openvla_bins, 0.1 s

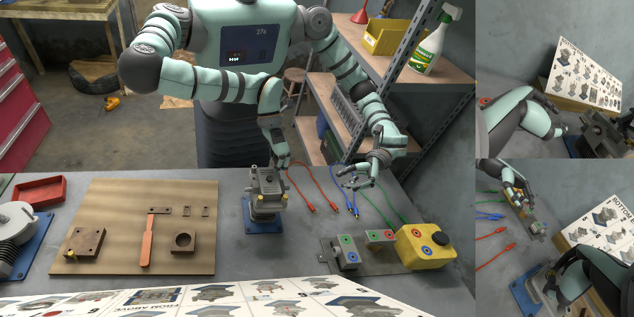R 105 19 709, -6 68 73, 35 70 -62, 1, tips 15 29 90, 15 49 92, 5 36 57. L 282 57 693, -98 20 9, -9 -72 69, 12, tips 13 -22 104, 13 -56 105, 5 -37 62. Base. Camera 678, 6 -69 -72

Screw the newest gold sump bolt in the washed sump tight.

128 127 128 125 153 153 0 128 125 129 127 133 130 128 128 129 128 128 128 128 128 128 38 128 128 128 128 128 128 128 128 128 128 128 128
